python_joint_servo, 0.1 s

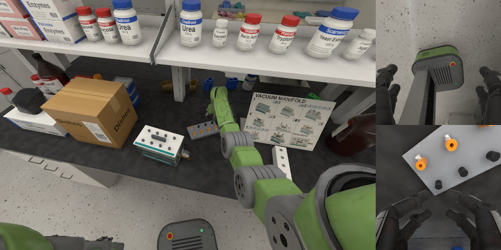R joints 5 39 17 36 149 92 77, 714 -269 967, 25 -9 -96, 33 94 0, 25, tips 18 -21 147, 18 21 146, -18 20 147, -18 -20 147. L joints 84 6 -9 69 147 100 -129, 98 436 694, -7 -28 -96, 97 -26 0, 126, tips 18 74 147, 18 -74 147, -18 -74 147, -18 74 147. Torso joints 842. Base. Head -8 51. Camera 108 -10 1683, 62 -9 -78, -14 -99 0
right.servo_j([0.087, 0.682, 0.300, 0.627, 2.596, 1.612, 1.350])
right.gripper.move(0.025)
right.move_thumb(0.018, -0.021, 0.147)
right.move_index(0.018, 0.021, 0.146)
right.move_middle(-0.018, 0.020, 0.147)
right.move_ring(-0.018, -0.020, 0.147)
left.servo_j([1.460, 0.113, -0.161, 1.200, 2.566, 1.740, -2.246])
left.gripper.move(0.126)
left.move_thumb(0.018, 0.074, 0.147)
left.move_index(0.018, -0.074, 0.147)
left.move_middle(-0.018, -0.074, 0.147)
left.move_ring(-0.018, 0.074, 0.147)
torso.move(0.842)
base.move(0.000, 0.000, 0.000)
head.move(-0.141, 0.898)

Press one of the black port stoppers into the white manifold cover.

right.servo_j([0.086, 0.701, 0.254, 0.607, 2.619, 1.552, 1.378])
right.gripper.move(0.026)
right.move_ring(-0.018, -0.020, 0.146)
